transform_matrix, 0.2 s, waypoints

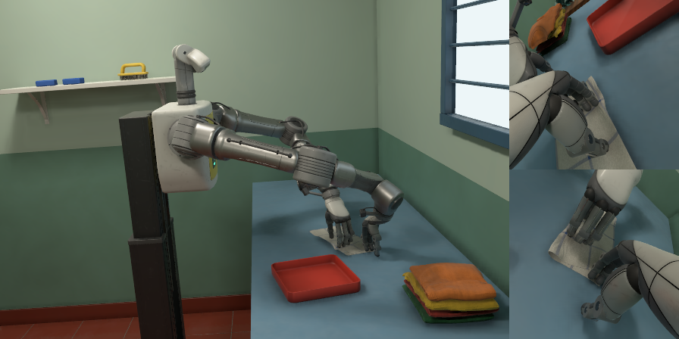R 649 -114 818, 1 -6 -100, -18 98 -6, 42, tips 14 22 134, 25 80 135, 6 80 135, -11 81 131. L 541 -9 823, -3 8 -100, -35 93 9, 59, tips 12 -13 134, 25 -89 135, 6 -89 135, -11 -89 131. Base. Camera 297 -1704 1482, -2 98 -22, 100 0 -7
right matrix: -0.984 -0.178 0.013 0.649 -0.178 0.982 -0.063 -0.114 -0.002 -0.064 -0.998 0.818; gripper: 0.042; thumb: 0.014 0.022 0.134; index: 0.025 0.080 0.135; middle: 0.006 0.080 0.135; ring: -0.011 0.081 0.131
left matrix: -0.937 -0.347 -0.027 0.541 -0.348 0.934 0.081 -0.009 -0.003 0.086 -0.996 0.823; gripper: 0.059; thumb: 0.012 -0.013 0.134; index: 0.025 -0.089 0.135; middle: 0.006 -0.089 0.135; ring: -0.011 -0.089 0.131
base: 0.000 0.000 0.000

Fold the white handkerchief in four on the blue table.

right matrix: -0.984 -0.178 0.012 0.649 -0.178 0.982 -0.068 -0.115 0.000 -0.069 -0.998 0.816
left matrix: -0.937 -0.347 -0.028 0.541 -0.348 0.934 0.082 -0.009 -0.003 0.087 -0.996 0.821; middle: 0.006 -0.088 0.135; ring: -0.011 -0.090 0.131
